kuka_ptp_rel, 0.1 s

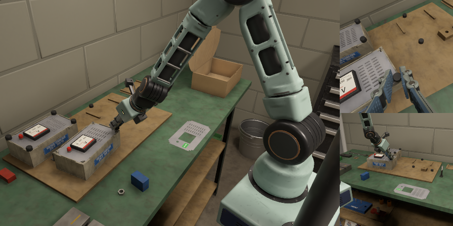R joints 4 29 20 126 50 -22 137, 587 90 120, 66 -1 -75, 0 -100 0, 18. Torso joints 397. Base. Camera -85 584 691, 55 -64 -53, -74 -67 5

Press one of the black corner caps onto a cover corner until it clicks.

PTP_REL {A1 0.29, A2 0.86, A3 0.34, A4 -0.18, A5 -0.81, A6 -0.63, A7 0.55}
GRIP(0.0)
